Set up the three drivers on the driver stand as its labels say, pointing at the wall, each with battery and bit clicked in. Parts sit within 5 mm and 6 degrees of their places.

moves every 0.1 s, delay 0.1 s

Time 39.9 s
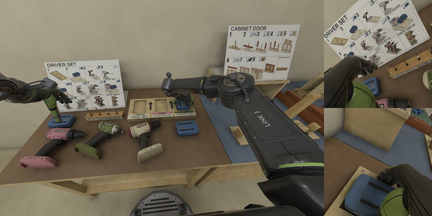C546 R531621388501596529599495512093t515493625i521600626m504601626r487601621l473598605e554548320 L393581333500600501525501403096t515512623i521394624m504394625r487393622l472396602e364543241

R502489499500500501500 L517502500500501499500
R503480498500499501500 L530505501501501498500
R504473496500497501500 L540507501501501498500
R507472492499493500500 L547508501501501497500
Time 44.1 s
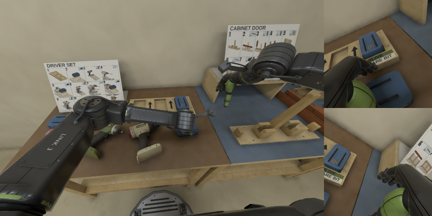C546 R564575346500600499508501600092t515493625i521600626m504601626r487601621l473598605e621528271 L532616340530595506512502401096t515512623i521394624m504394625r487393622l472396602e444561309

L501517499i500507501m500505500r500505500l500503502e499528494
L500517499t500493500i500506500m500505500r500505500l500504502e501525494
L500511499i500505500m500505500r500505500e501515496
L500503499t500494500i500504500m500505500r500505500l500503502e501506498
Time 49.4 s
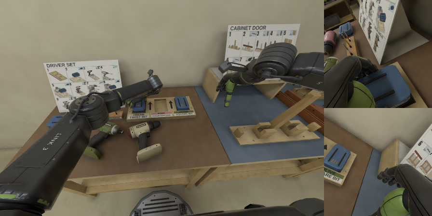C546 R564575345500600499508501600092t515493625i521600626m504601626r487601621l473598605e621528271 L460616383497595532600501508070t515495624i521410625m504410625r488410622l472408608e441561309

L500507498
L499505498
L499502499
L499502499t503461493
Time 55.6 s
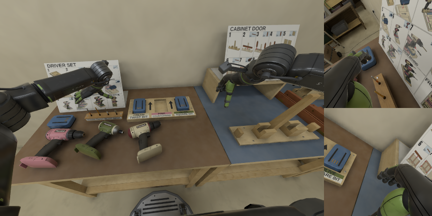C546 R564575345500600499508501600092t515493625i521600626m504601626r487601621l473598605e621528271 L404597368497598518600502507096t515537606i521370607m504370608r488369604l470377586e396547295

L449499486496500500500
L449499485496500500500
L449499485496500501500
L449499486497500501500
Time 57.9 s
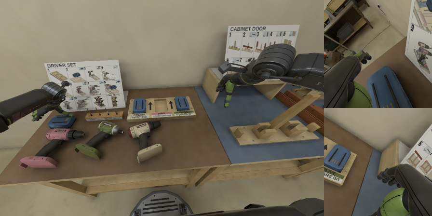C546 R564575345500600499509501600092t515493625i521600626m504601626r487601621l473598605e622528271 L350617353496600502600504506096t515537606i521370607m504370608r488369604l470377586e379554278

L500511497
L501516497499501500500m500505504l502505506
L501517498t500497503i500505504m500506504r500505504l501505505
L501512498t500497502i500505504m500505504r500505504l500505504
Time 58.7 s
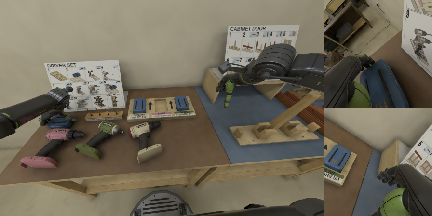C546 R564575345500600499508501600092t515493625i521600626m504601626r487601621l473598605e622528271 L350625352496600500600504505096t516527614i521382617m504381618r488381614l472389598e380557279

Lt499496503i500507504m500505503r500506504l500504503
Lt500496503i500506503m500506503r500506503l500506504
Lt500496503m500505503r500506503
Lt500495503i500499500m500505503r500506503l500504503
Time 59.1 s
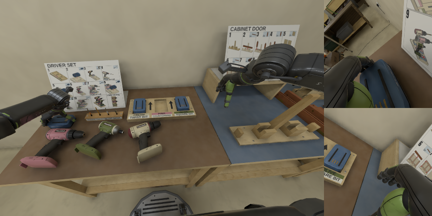C546 R564575345500600499508501600092t515493625i521600626m504601626r487601621l473598605e622528271 L350625352496600500600504505096t515523617i521388621m504388622r488388619l472396602e380557279

Lt500495502m500504502l500503502
Lt500493503i500499499m500501500r500499500l500503502
Lt500493502i500505502m500502500r500502500l500498499
Lt500481505i500512504m500507501r500504501
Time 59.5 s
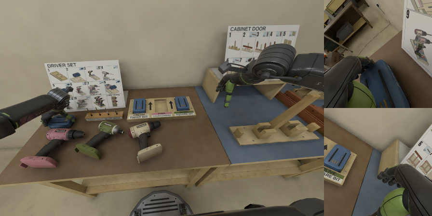C546 R564575346500600499509501600092t515493625i521600626m504601626r487601621l473598605e622528271 L350625352495600500600504505096t515518620i521387620m504390623r488390620l472400605e380557279

Lt500469505i500519506m500512502r500507502
Lt500465504i499520505m500514502
Lr500507502
L499497499i499520505r500508502
L499491499m501515502
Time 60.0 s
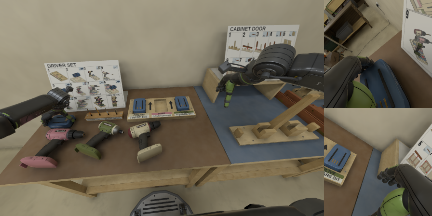C546 R564575346500600499508501600092t515493625i521600626m504601626r487601621l473598605e621528271 L350625353496600501600504504096t516514622i520388621m503389623r487390620l472397603e380557279

L501481500500500501500t498468503i500521506r501509502
L504469500500502501500
L508458500500504500500t495470503i500523506
L512452501500507500500
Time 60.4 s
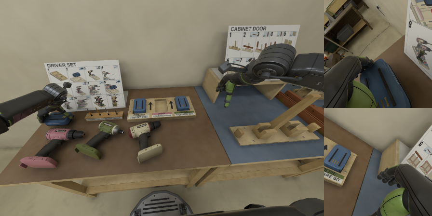C546 R564575345500600499508501600092t515493625i521600626m504601626r487601621l473598605e622528271 L352614352495600500600505502096t518513622i521387620m503388623r487389620l472397603e378552276

L517452503500510500500
L520453504500512500500t494470502i500523506m501517502
L526460505500513500500
L533471506500513500500
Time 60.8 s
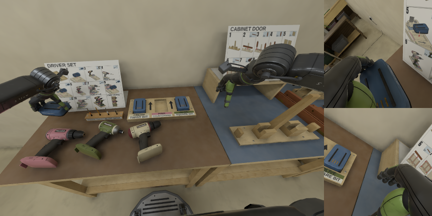C546 R564575345500600499509501600092t515493625i521600626m504601626r487601621l473598605e622528271 L359597354495600501599505487096t516513622i521387621m504389623r487389620l472397603e376547274

L540483508500513500500
L546491510500513500500t494471502r502510503
L550496510500513500500
L551498510500512499500
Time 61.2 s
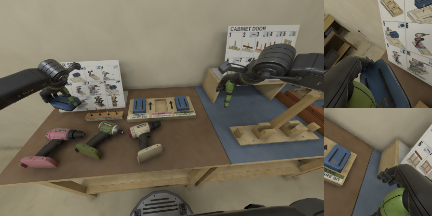C546 R564575345500600499508501600092t515493625i521600626m504601626r487601621l473598605e622528271 L376591358495600502595506468096t516513622i521387621m504388623r488389620l472397603e377544275

L550498510500512499500
L550498510500513500500t495472502r501512503
L550498509500513500500
L550497509500513500500
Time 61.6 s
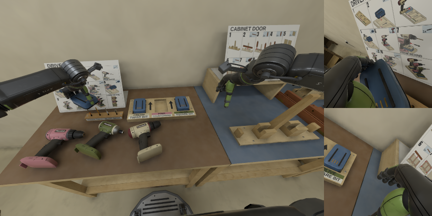C546 R564575345500600499508501600092t515493625i521600626m504601626r487601621l473598605e622528271 L398591363495600503587505451096t515513622i521387621m504388623r488389620l472397603e382543281

L550497510500513500500
L550497510500512499500
L549498510500512499500
L549498510501513500500
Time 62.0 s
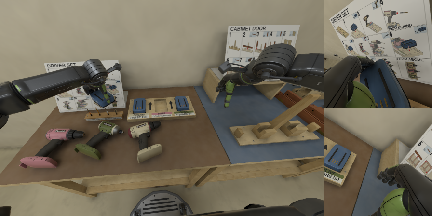C546 R564575345500600499508501600092t515493625i521600626m504601626r487601621l473598605e621528271 L420591368496600503576505435096t515513622i521387621m504388623r488389620l472397603e390543289

L549498510501513500500t495473502m501518502
L549497510500513500500
L550498510500513500500
L549498510500512499500
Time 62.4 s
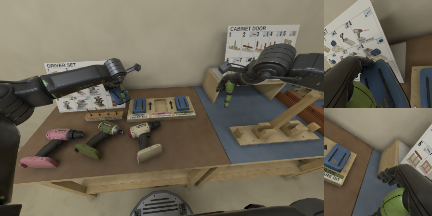C546 R564575345500600499509501600092t515493625i521600626m504601626r487601621l473598605e621528271 L442591372496600504562505422096t515513622i521387621m504388623r488389620l472397603e400543297

L549498510500512499500
L548497509501513500500t495474502i499524506r501513503
L549497509501513500500
L549497510501513500500
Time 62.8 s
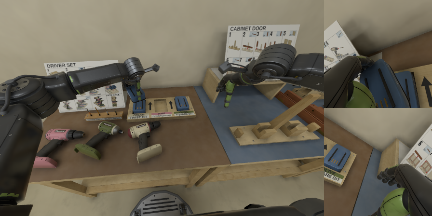C546 R564575345500600499509501600092t515493625i521600626m504601626r487601621l473598605e621528271 L466591378497600505544505410096t515513622i521387621m504388623r488389620l472397603e417543305

L548501509500513499500
L544506508500513499500
L537515507501512500500t495475503
L529527506501512500500
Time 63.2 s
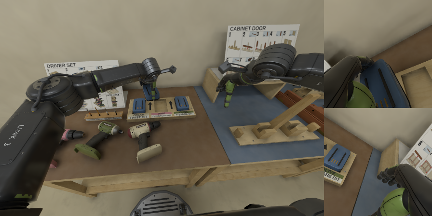C546 R564575345500600499509501600092t515493625i521600626m504601626r487601621l473598605e621528271 L484594382498600504528505404096t515513622i521387621m504388623r488389620l472397603e427544308

L523536504501512499500
L518538503501511499500
L512532502501508500500i499521505m501516502r500511503
L507522501500505500500
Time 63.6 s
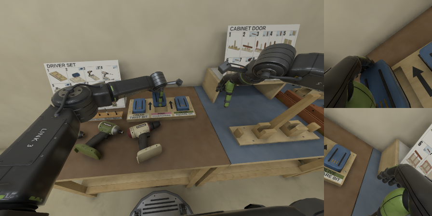C546 R564575345500600499509501600092t515493625i521600626m504601626r487601621l473598605e621528271 L494609384499600505512505401096t514515621i521389621m504390624r488390620l472397603e435552309

L502512500
L500503499501501499500t497473503
hold
hold
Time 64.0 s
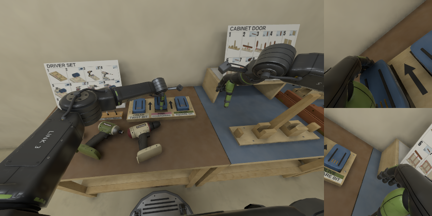C546 R564575345500600499508501600092t515493625i521600626m504601626r487601621l473598605e621528271 L495615384500600505508505400096t514515621i521389621m504390624r488390620l472397603e437556309

hold
hold
Lt498474503m501517502r501512503
L498498498
hold
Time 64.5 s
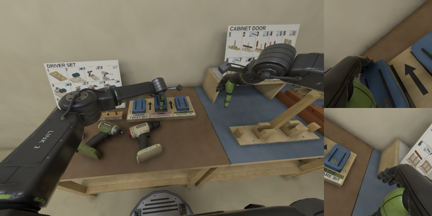C546 R564575345500600499508501600092t515493625i521600626m504601626r487601621l473598605e621528271 L495615384500600505508505400096t515515622i521389621m504390624r488390620l472397603e437556309

hold
hold
L499501499499501499500
L499505500
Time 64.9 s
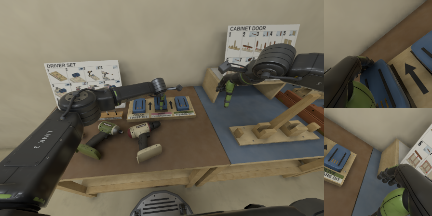C546 R564575345500600499508501600092t515493625i521600626m504601626r487601621l473598605e621528271 L495615384500600505508505400096t516515622i521389621m504390624r488390620l472397603e436556309

L499509500499501499500
L500510499499501499500
L499508498
L499505498t496474503r501513504
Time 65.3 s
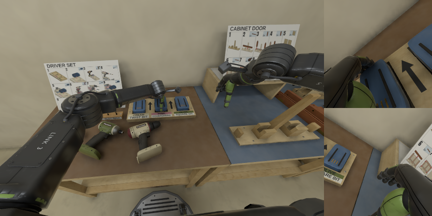C546 R564575345500600499508501600092t515493625i521600626m504601626r487601621l473598605e621528271 L495620384501600503506503400096t516515622i521389621m504390624r488390620l472397603e437559309

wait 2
Lt495474503r501515504
hold
L499499499t496481503i500516504m500513502r501511503
Lt499493502i500505502m500504501r500504501
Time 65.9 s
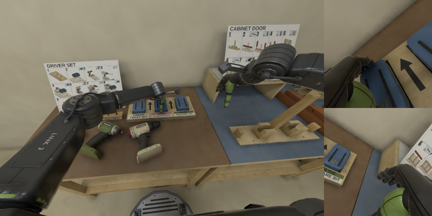C546 R564575345500600499508501600092t515493625i521600626m504601626r487601621l473598605e621528271 L495621384501600503507503400096t516515622i521389621m504390624r488391621l472397603e437560309

Lt500501499i500499499m500499499r500499499l500499500
Lt500503498i500497498m500497498r500497498l500497498
Lt500505497i500495497m500495497r500495497l500496497
Lt499511493i500488491m500488491r500488491l499485488
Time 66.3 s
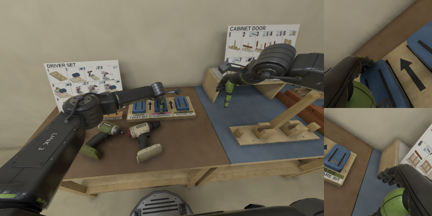C546 R564575345500600499508501600092t515493625i521600626m504601626r487601621l473598605e621528271 L495621385501600504507503400096t516517621i521387620m504388623r488389620l473397603e437560309

Lt500510494i500493495m500491494
Lt499506496m500495496r500493495
Li500501501r500498499
hold
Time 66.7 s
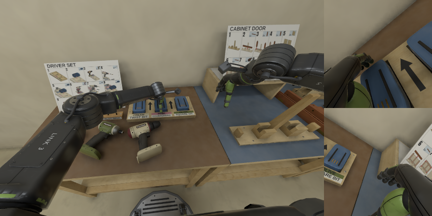C546 R564575345500600499508501600092t515493625i521600626m504601626r487601621l473598605e621528271 L495621385501600504507503400096t516528614i521378614m504378616r488378612l472385595e437560309

Lr500501500
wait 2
R499500498500503500500t500501500i500499500r500498500l500501500 L500493499
R499502496500507500500t500511502i500494501m500497500 L500487499
R499505494500511500500t500503501i500499501m500499500 L499477498500500499500
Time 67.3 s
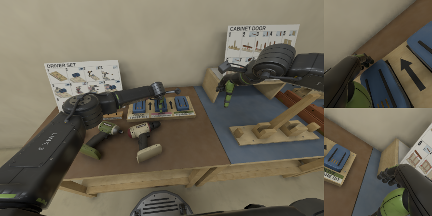C546 R564576345500600499510501599092t515493625i521600626m504601626r487601621l473599605e621528271 L495621385501600503507503400096t515528614i521379615m504378616r488378612l472385594e437559309

R498507493500515500500t500513502i500494501m500496500 L499468497500499499500
R498509492500517500500t500495498i500502499m500499500 L499461496499497497500
R498510492500518499500t500501500i500498500m500498500 L499458494497495495500
R498510491500519499500t500492498i500504499m500501500 L500455491497494494500
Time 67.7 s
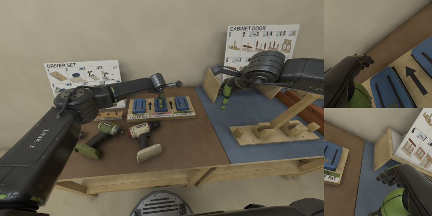C546 R564579343499600499531501595078t515504627i521595627m504597626r487599621l473599605e619527274 L495608384504600503509503400096t515528614i521379615m504378616r488378612l472385594e435553309

R499509492500519500500 L501453489496493493500
R499509491500518500500t500496499e492501513 L500453489496492492500
R498509491500518500500e491503515 L500453489496492492500
R498510491500519500500 L501453488496492492500
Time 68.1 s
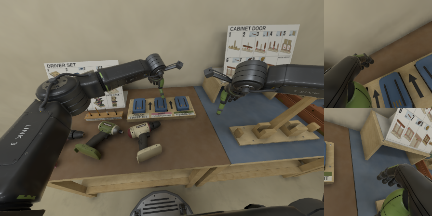C546 R564583340500600500556500583087t515496625i521598626m504598626r487599621l473599605e616525279 L496588380514599499519496402096t515528614i521379615m504378616r488378612l472385594e432543309

R498509492500519499500 L501452489496492492500
R499509492499519499500 L500453489496492492500
R499509492499519500500 L499453489496492492500
R498510492500518500500 L500455489496492492500
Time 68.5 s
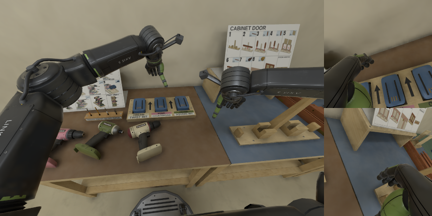C546 R563588336500600500577500564088t515495625i521598626m504598626r487599621l473599605e611524286 L497568375527596496530487405096t515528614i521379615m504378616r488378612l472385594e431534307

R498510491500518500500e487495512 L501459490497493493500
R499509491500518500500e487494511 L500469492498494495500
R499509492500519500500 L499479494498496497500
R498510492500519500500 L499489496499499498500
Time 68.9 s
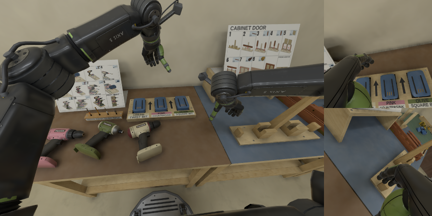C546 R563592333500600500591500541088t515495625i521598626m504598626r487599621l473599605e606522291 L498551371537593495538480410096t515528614i521379615m504378616r488378612l472385594e432526305

R498510492500518499500 L500496498500500499500
R499509492500518499500 L499499499
R499508492500516500500 L499499499
R499505494500512500500
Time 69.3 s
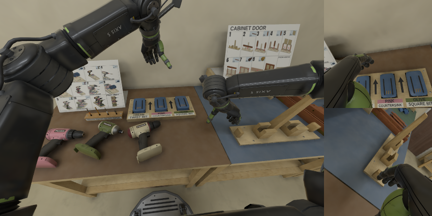C546 R563597330501600500599499514088t515495625i521598626m504598626r487599621l473599605e602524296 L498549370539592494539478410096t515528614i521379615m504378616r488378612l472385594e432525305

R499503496499508500500
R499501498500504500500
hold
R499499499500500500500
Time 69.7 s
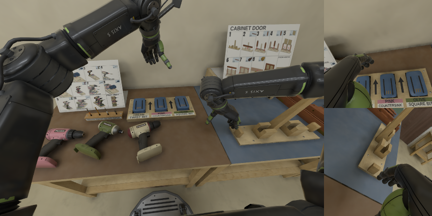C546 R563599329501600500600499500088t515495625i521598626m504598626r487599621l473599605e600525297 L498549370539592494539478410096t515528614i521379615m504378616r488378612l472385594e432525305

hold
hold
B500503500
B500508500
B500514500
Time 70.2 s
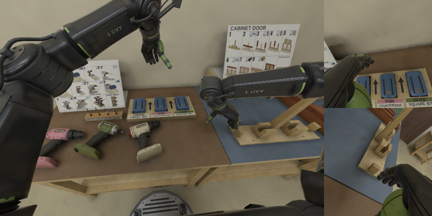C546 R563599329500600500600500500088t515495625i521598626m504598626r487599621l473599605e600525297 L498549370538592494539478410096t515528614i521379615m504378616r488378612l472385594e432525305

B500519500
B500525500
B500530500
B500535500
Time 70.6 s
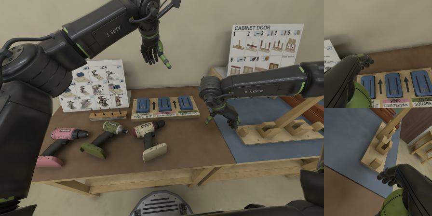C546 R562599329501600500600499500088t515495625i521598626m504598626r487599621l473599605e599525298 L498549370538592494539478410096t515528614i521379615m504378616r488378612l472385594e431525305

B500540500
B500545500
R498498498 B499550500
B499554500
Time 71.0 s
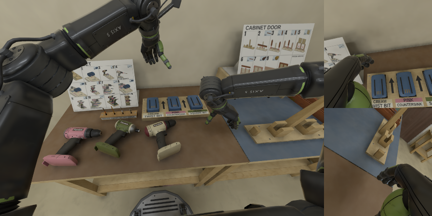C546 R563599329500600500600500500088t515495625i521598626m504598626r487599621l473599605e599525298 L498549370538592494539478410096t515528614i521379615m504378616r488378612l472385594e431525305

B500557500
B500561500
B500564500
B500566500
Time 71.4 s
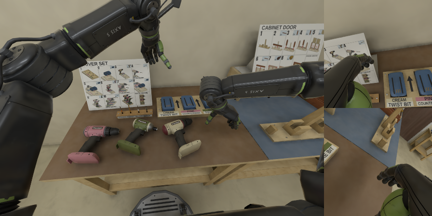C546 R563599328501600500600499500088t515495625i521598626m504598626r487599621l473599605e600525298 L498549371539592494539478410096t515528614i521379615m504378616r488378612l472385594e431525305

B500569500
B500571500
B500572500
B500572500
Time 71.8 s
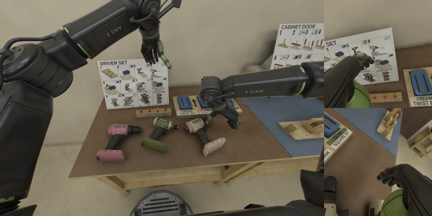C546 R563599328501600500600499500088t515495625i521598626m504598626r487599621l473599605e600525297 L498549370538592494539478410096t515528614i521379615m504378616r488378612l472385594e431525305

B499573500
B499574500
B500574500
B500573500
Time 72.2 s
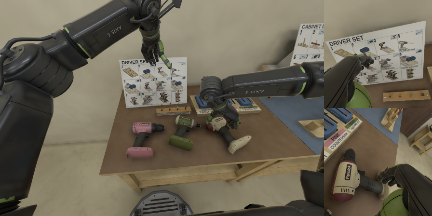C546 R563599328501600500600499500088t515495625i521598626m504598626r487599621l473599605e600525297 L498549370539592494539478410096t515528614i521379615m504378616r488378612l472385594e432525305

B500571501
B500569500
B500567500
B499565500
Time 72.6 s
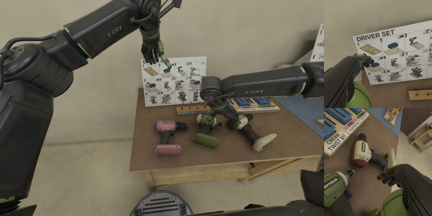C546 R563599328501600500600499500088t515495625i521598626m504598626r487599621l473599605e601525297 L498549371539592494539478410096t515528614i521379615m504378616r488378612l472385594e433525305

B499562500
B500559500
B500555500
B500550500
